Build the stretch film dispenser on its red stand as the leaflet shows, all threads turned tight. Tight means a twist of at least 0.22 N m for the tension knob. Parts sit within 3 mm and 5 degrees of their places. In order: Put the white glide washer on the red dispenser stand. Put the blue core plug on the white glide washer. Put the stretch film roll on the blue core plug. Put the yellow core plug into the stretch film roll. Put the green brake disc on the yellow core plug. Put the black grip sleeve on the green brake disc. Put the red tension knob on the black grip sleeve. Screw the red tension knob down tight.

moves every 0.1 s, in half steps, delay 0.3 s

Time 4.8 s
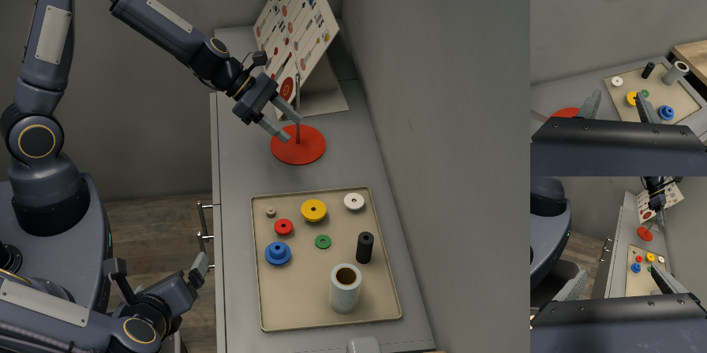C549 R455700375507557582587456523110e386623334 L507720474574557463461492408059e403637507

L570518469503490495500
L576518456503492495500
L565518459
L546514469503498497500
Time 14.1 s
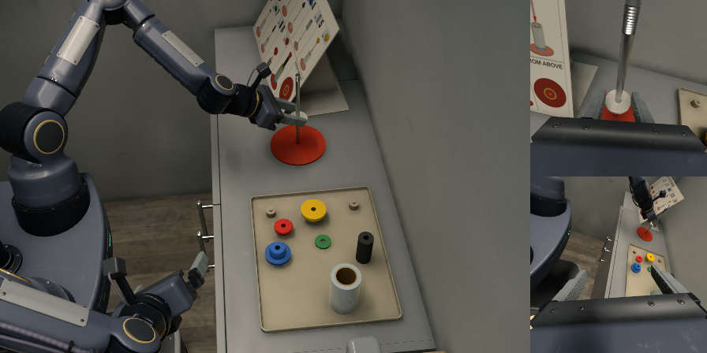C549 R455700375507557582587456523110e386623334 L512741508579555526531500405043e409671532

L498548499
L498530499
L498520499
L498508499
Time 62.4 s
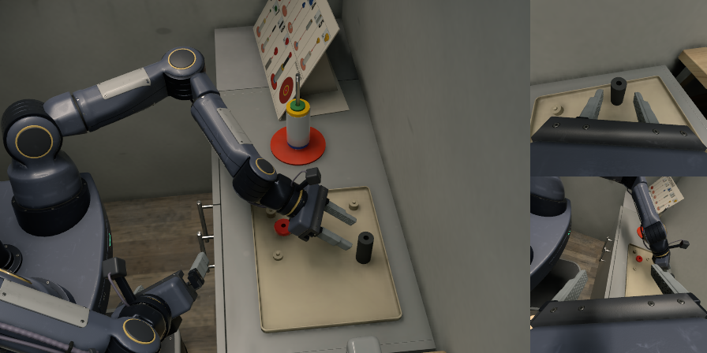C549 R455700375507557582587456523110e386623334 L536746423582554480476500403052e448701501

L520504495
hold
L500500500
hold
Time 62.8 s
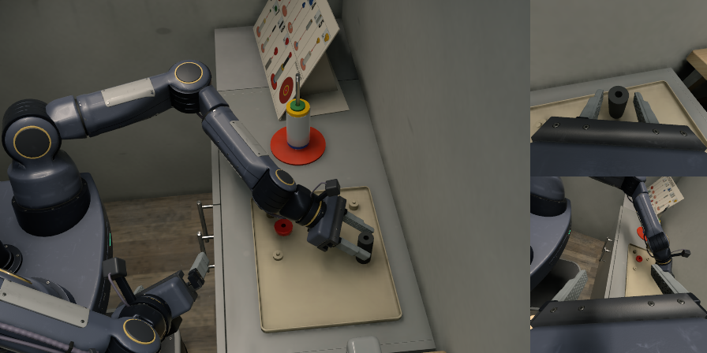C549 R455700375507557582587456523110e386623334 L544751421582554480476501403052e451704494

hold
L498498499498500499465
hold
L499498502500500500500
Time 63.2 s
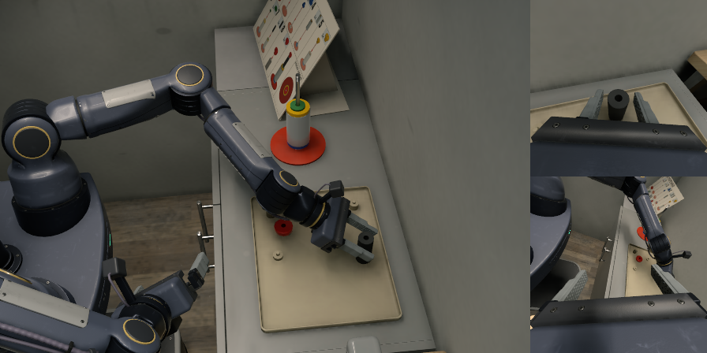C549 R455700375507557582587456523110e386623334 L546752420582554480476501403052e451704493

hold
hold
hold
hold
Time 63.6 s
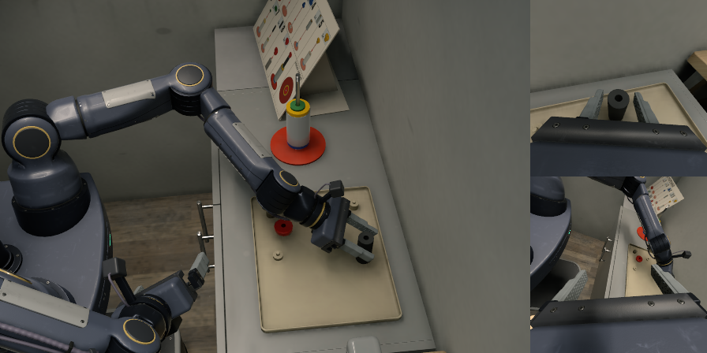C549 R455700375507557582587456523110e386623334 L546752420582554480476500403045e451705493

hold
L498496499
L498486499
L498472501
L493454511500498500500
L490438522500494500500e490470520
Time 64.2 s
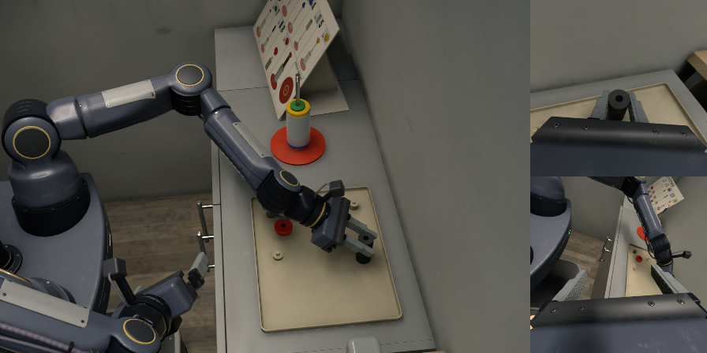C549 R455700375507557582587456523110e386623334 L546752420582554480476500403031e451704493

L483428541500492500500e486462529
L476422558500490500500
L471424569500488500500
L470428573500484500500
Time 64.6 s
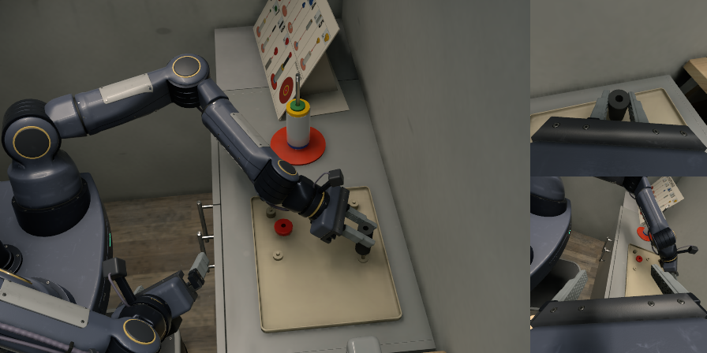C549 R455700375507556582587456523110e386623334 L545743422582554481478500403031e450699495

L471430577500480500500
L470428581500476500500
L468428581500472500500e465452532
L469430579499470502500e467456524
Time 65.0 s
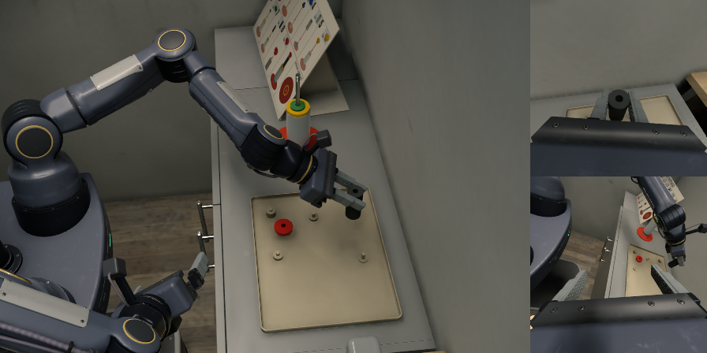C549 R455700375507556582587456523110e386623334 L539727435583554489486500401031e444688505

L468430582499470502500
L468430582500472500500
L466434582500476500500
L465440584500480500500
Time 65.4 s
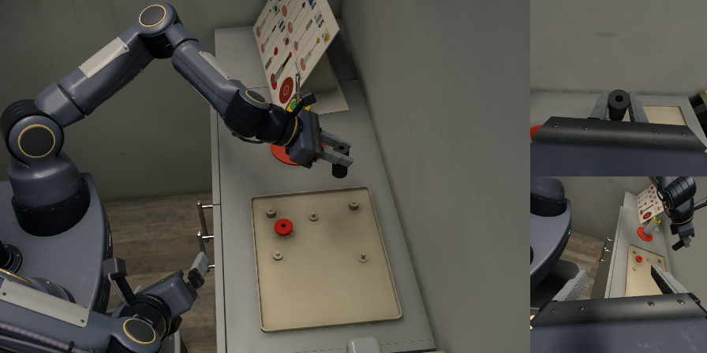C549 R455700375507556582587456523110e386623334 L533713452584554504505500400031e437678512

L464446588500482500500e446468533
L462454587500486500500e445476535
L467468578500490500500e448482532
L472480565500494500500e454488527
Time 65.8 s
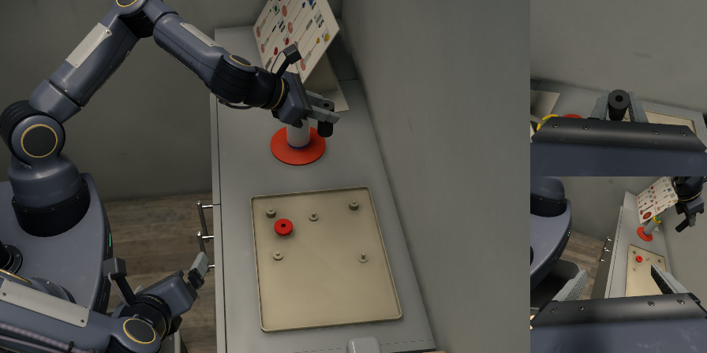C549 R455700375507556582587456523110e386623334 L526699470582554519523500403031e426668517

L479490546500496500500
L485496531
L492498516
hold
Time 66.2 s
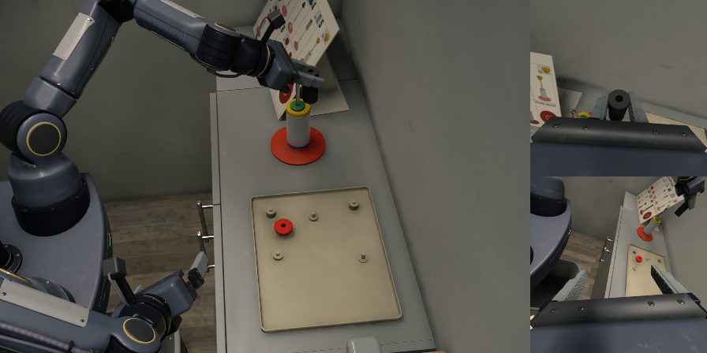C549 R455700375507557582587456523110e386623334 L519692486580555525530499405031e415664524

hold
hold
L495500517
L493500535
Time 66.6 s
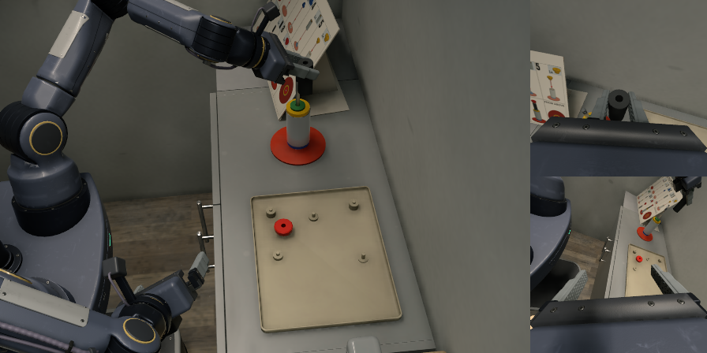C549 R455700375507557582587456523110e386623334 L517692490580555526531500405031e411663526

L489500551
L487502557
L487502557e465510522
L489502551e472512519
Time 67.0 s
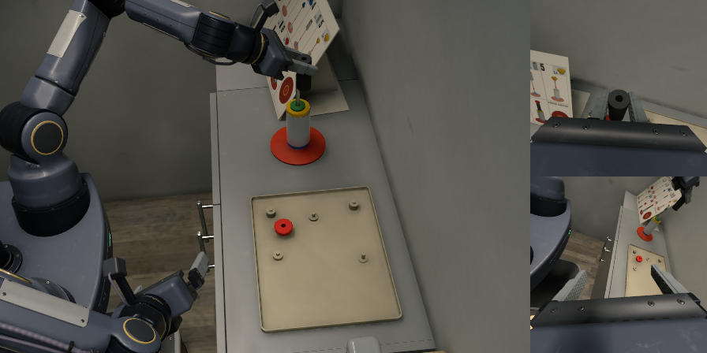C549 R455700375507557582587456523110e386623334 L517692495580555526531500405031e409663528

L490502539
L493500525
L497502512
L497506503
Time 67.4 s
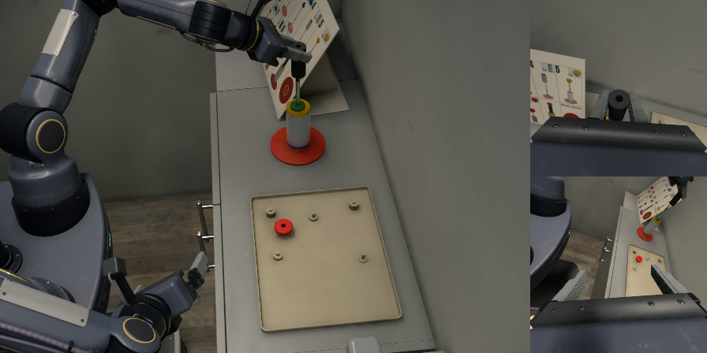C549 R455700375507557582587456523110e386623334 L514693507580555526531500405031e402665532

L498510499
L498510499
L499510498
L497510497
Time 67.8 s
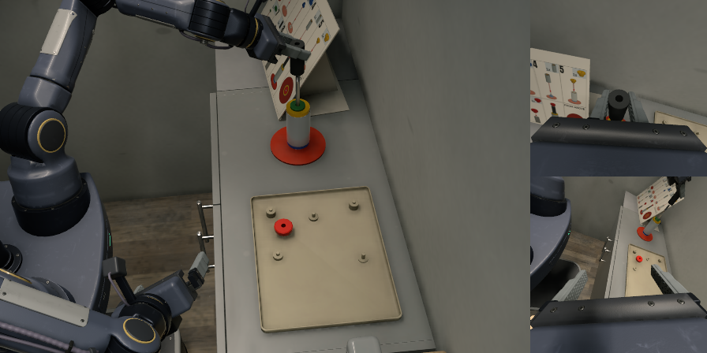C549 R455700375507557582587456523110e386623334 L514694509580555526531500405031e400665533

hold
hold
L498498499
hold
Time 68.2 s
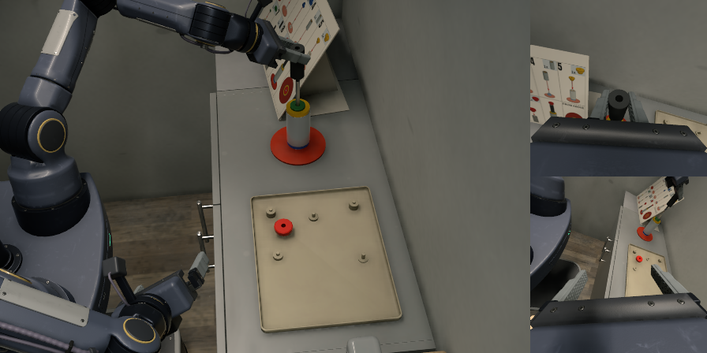C549 R455700375507557582587456523110e386623334 L514697509580555526531500405031e400666534

L498500499
L498512499
L498526499
L498540499
L498550499
L498554499e510534511
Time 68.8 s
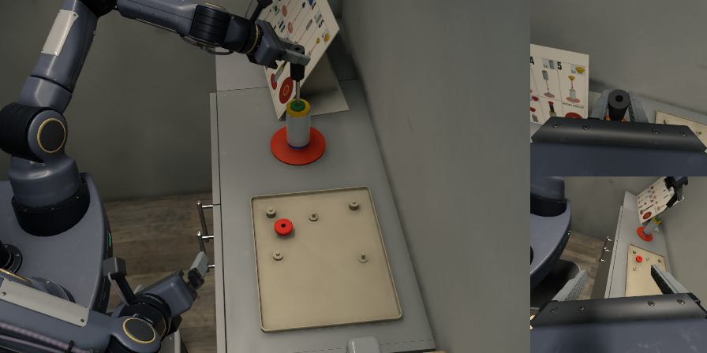C549 R455700375507557582587456523110e386623334 L514698509580555526531500405031e400667534

L496556499
L496550499
L498538499
L498526499
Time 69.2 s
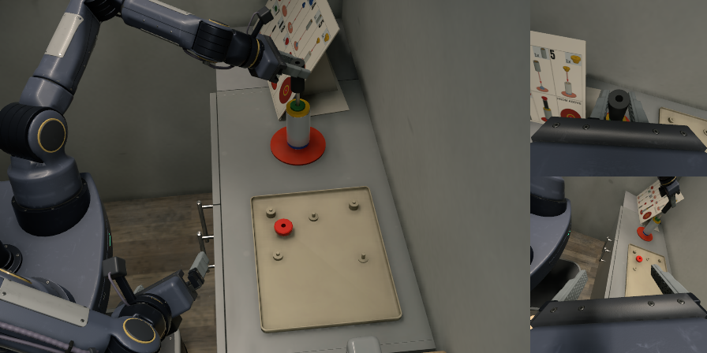C549 R455700375507557582587456523110e386623334 L514708509580555526531500405031e401672536

L498518499
hold
hold
hold
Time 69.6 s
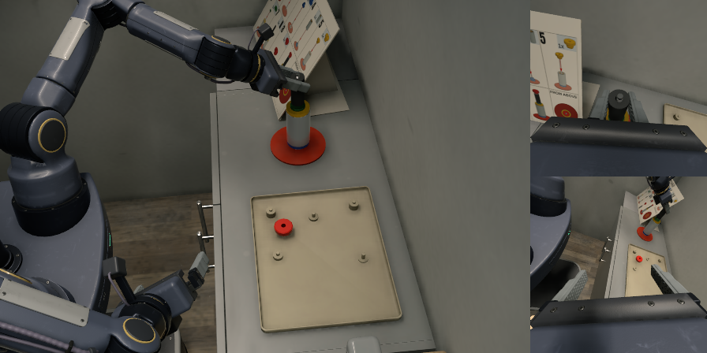C549 R455700375507557582587456523110e386623334 L514717509580555526531500405031e403677537

L498498499501498498531
hold
L498498499500500500500
hold
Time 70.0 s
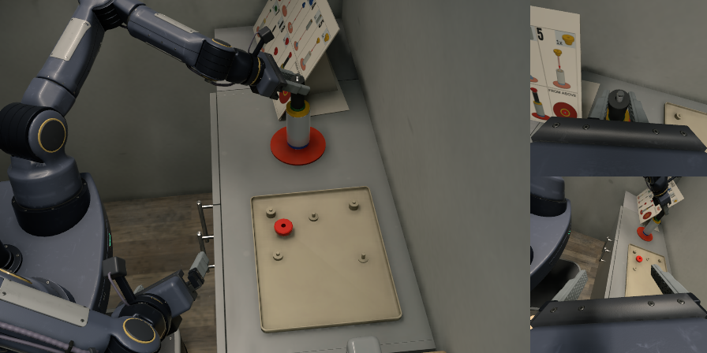C549 R455700375507557582587456523110e386623334 L514718509580555526531500405031e403678537

hold
hold
hold
hold
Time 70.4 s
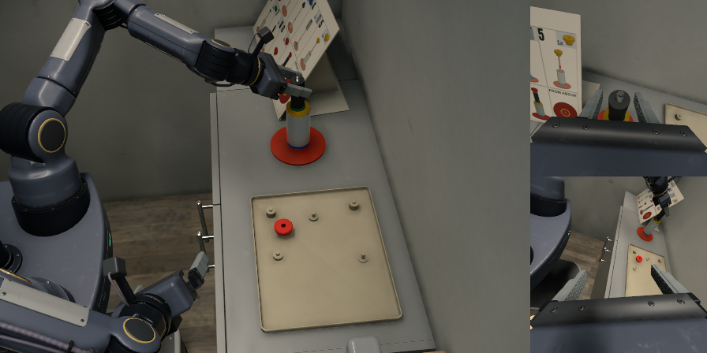C549 R455700375507557582587456523110e386623334 L514718509580554526531500405060e403678537

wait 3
L496496499
L485494494
L464492488500502500500
L441488480500504500500e461482508
L421482471502506501500e446474508
L417476455501510502500e446466502
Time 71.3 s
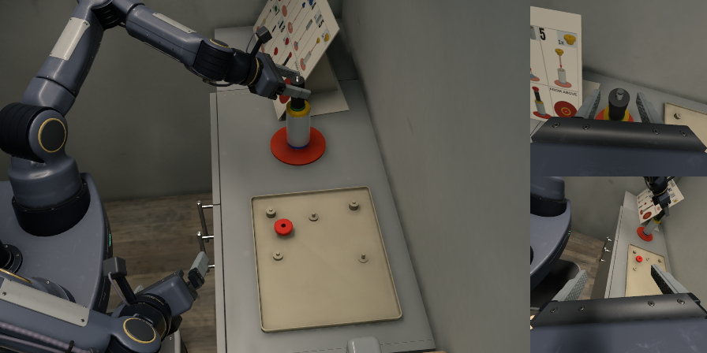C549 R455700375507557582587456523110e386623334 L512718508580554526531500405062e402677537

L421468438501514502500e452458495
L435460418499520504500e466454487
L457456406499524504500e488458482
L473456398501530504500e505466481
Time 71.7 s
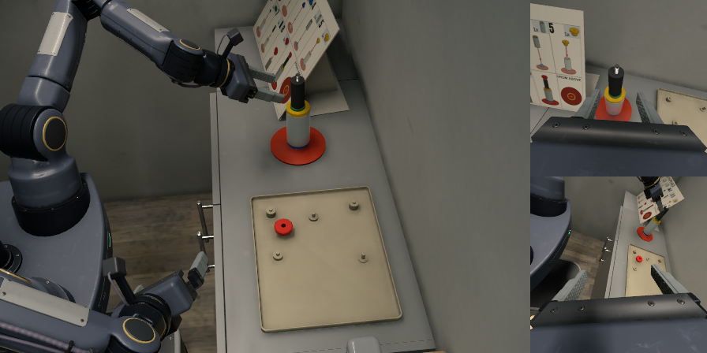C549 R455700375507557582587456523110e386623334 L496714501581555522526500403062e392672539

L483460392500534506500e519474482
L492482398500536506500e530492487
L497508408500538506500e538510496
L503540420500538506500e547532504
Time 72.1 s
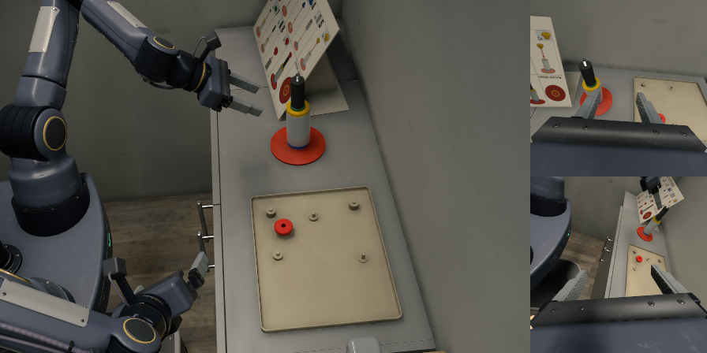C549 R455700375507557582587457523110e386623334 L488705481582557507507501400062e388663535

L507568434499536504500e552550508
L510592440499532504500e560568508
L512600447499526504500e565578503
L513598450499520502500e565580499
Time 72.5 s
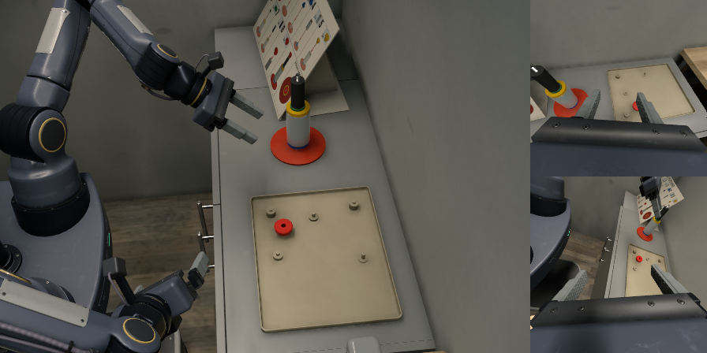C549 R455700375507557582587456523110e386623334 L489709462578561485480501402062e396664534

L512596454499516502500e560580493
L512594456499512502500e557580486
L510582463501508502500e547578488
L508564471e537562485
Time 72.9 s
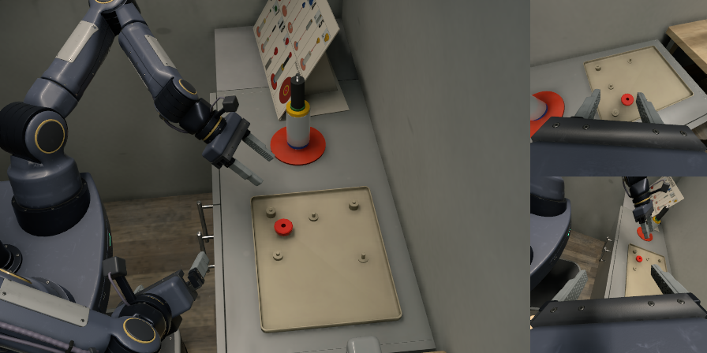C549 R455700375507557582587456523110e386623334 L492730451573562472463500407062e409679535

L505544481500502500500
L502526486
hold
hold
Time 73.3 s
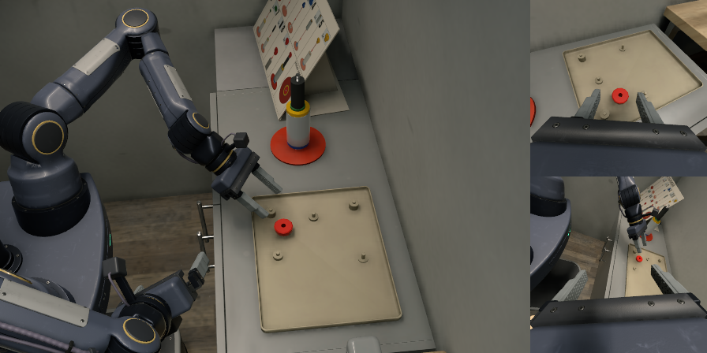C549 R455700375507557582587456523110e386623334 L495746444570564468459500409062e419695532

hold
hold
L507512496
L517524492
L523536490
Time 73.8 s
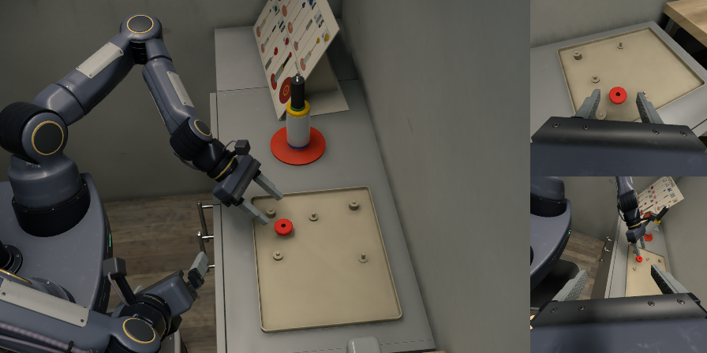C549 R455700375507557582587456523110e386623334 L495749443570563468458500409062e421698532

L524540488
L517542490
L512536493
L507526496
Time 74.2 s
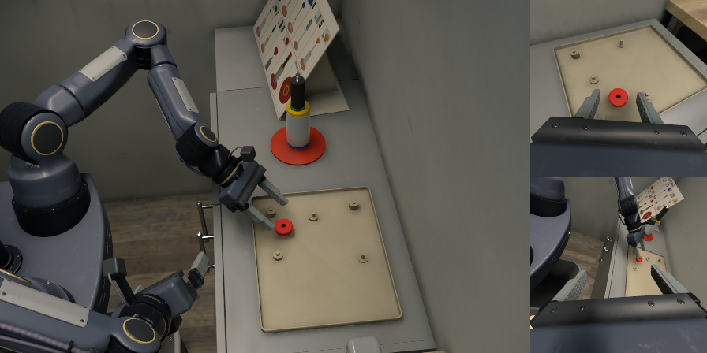C549 R455700375507557582587456523110e386623334 L497752442570564468458500409062e424702530

L503516497
L500508500
hold
hold
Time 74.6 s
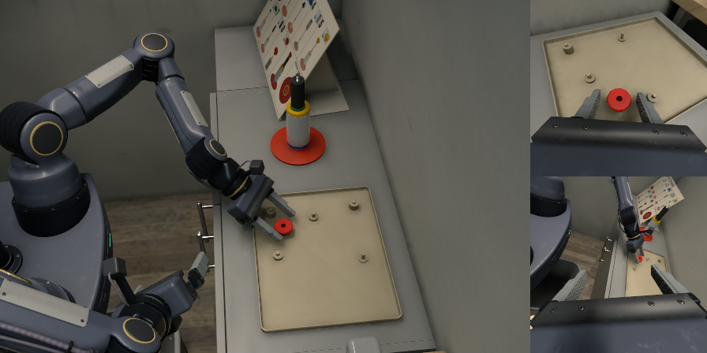C549 R455700375507557582587456523110e386623334 L502761440570564468458500409062e426709528

L498498499
L498498499500500500465
hold
hold
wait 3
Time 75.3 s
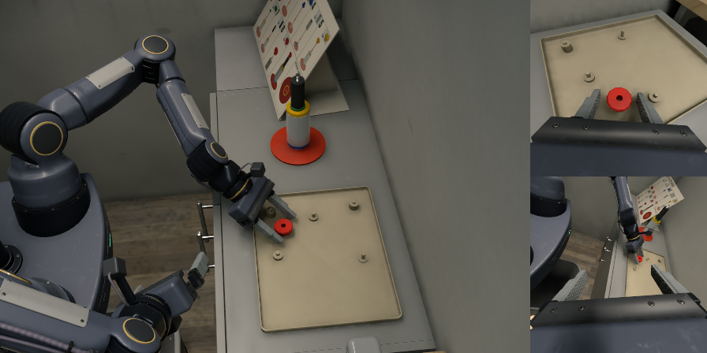C549 R455700375507557582587456523110e386623334 L502762440570564468458500409062e426710527

L498496499
L498486499
L498474501
L500454508500496500500e497470505
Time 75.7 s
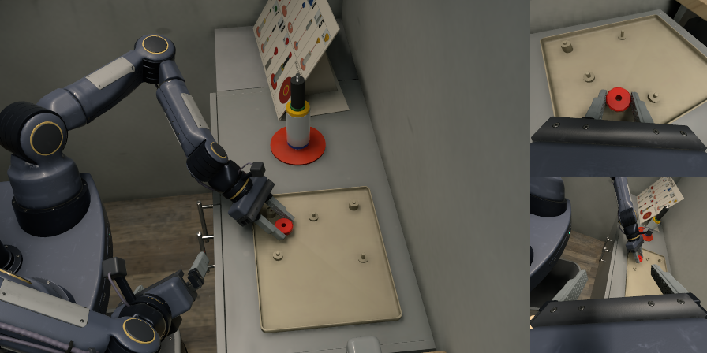C549 R455700375507557582587456523110e386623334 L502762440570564468458500409041e426710527

L501436519500492500500
L501420535500486500500
L501414550500482500500
L502410561500478500500e466432518
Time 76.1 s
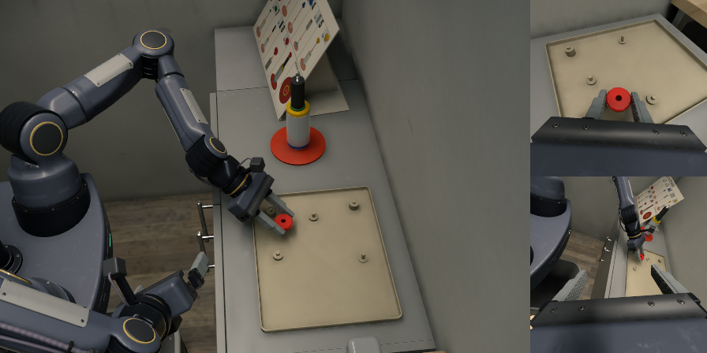C549 R455700375507557582587456523110e386623334 L502757441571564469459500409041e426706528

L503412565500474500500
L505420566501468498500
L506424564501464498500
L504428561500464500500
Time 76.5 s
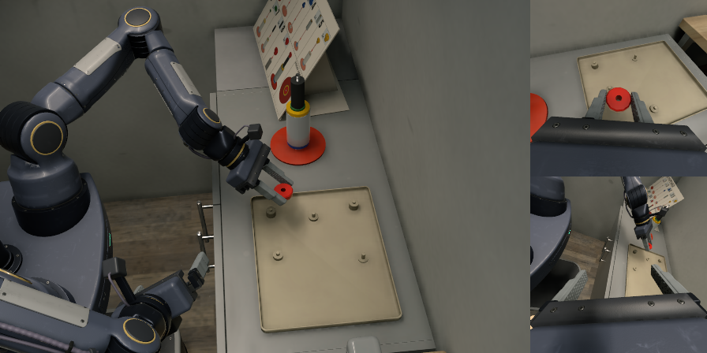C549 R455700375507556582587456523110e386623334 L502740450574564477471500404041e421692531

L502428563500462500500e483450493
L502426571500462500500e479452494
L502426577500464500500e474454495
L503432583502468501500e469460500
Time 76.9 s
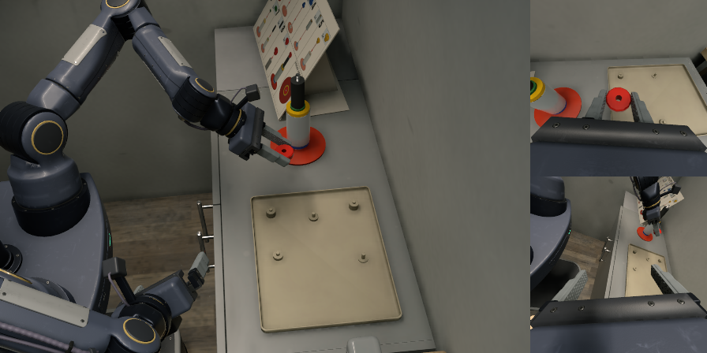C549 R455700375507557582587456523110e386623334 L503726462577563493492500400041e415679531

L504440588502472501500e466470503
L503458583500480500500
L502474571501488498500
L502486554501494498500
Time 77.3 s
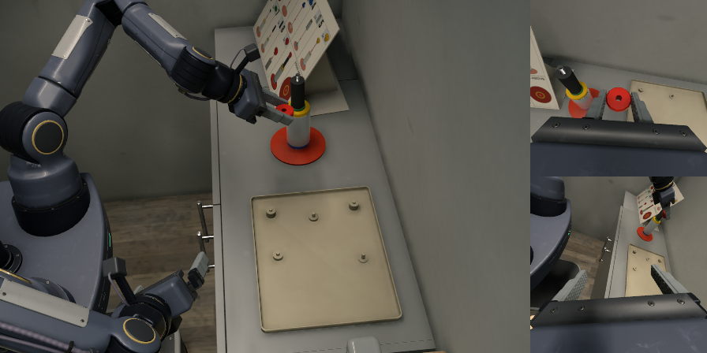C549 R455700375507557582587456523110e386623334 L504709480576564516521500402041e410669531

L501494535
L499498518500498500500
hold
hold
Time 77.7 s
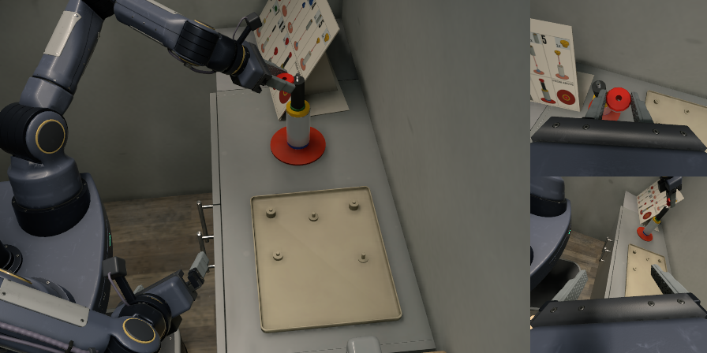C549 R455700375507557582587456523110e386623334 L505702495574563524531500405041e403667533

hold
hold
L509500515
L519502530
L525504540
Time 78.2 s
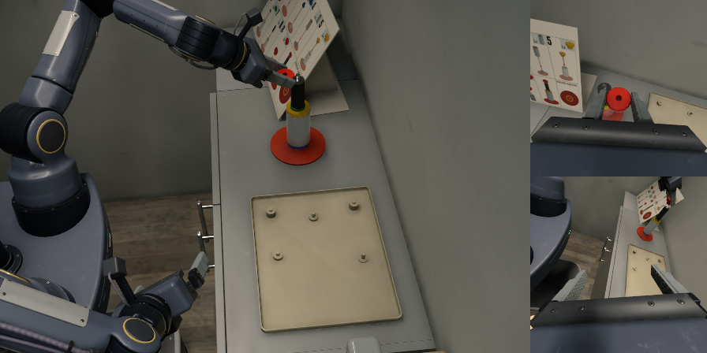C549 R455700375507557582587456523110e386623334 L505702498573563524532500405041e402667533

L526502542e506520508
L520500532
L513500522
L505504512
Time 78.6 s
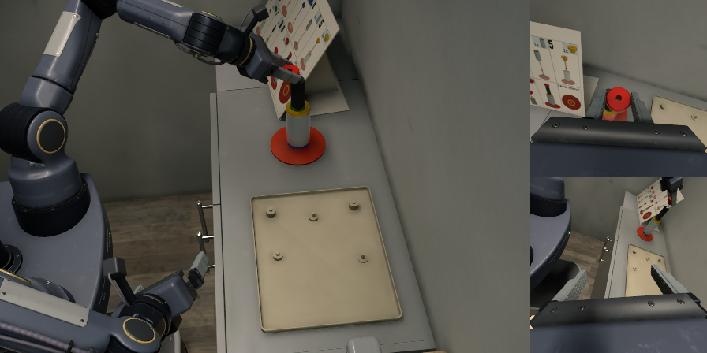C549 R455700375507557582587456523110e386623334 L509703503573564524532500405041e402669534

L501506504
L498510499
L499510498
L498512499
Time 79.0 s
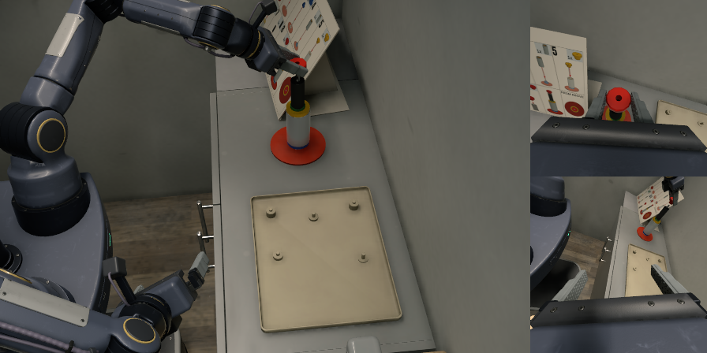C549 R455700375507557582587456523110e386623334 L512704508573564524532500405041e402671535

L498510499
L498510499
L498508499
hold
